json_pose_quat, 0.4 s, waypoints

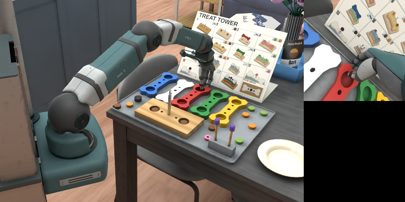R 676 356 24, -17 -15 -97, 82 53 -23, 8, tips 16 34 124, 23 58 125, 6 58 125. Base. Camera -29 -864 834, 30 79 -54, 94 -35 2
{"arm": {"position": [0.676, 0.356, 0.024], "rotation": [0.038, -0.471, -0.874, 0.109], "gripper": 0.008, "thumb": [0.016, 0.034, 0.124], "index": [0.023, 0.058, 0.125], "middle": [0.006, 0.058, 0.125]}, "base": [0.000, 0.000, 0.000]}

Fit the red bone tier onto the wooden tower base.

{"arm": {"position": [0.676, 0.355, 0.035], "rotation": [0.039, -0.471, -0.874, 0.109], "gripper": 0.000, "thumb": [0.018, 0.055, 0.116], "index": [0.022, 0.048, 0.122], "middle": [0.005, 0.047, 0.121]}}
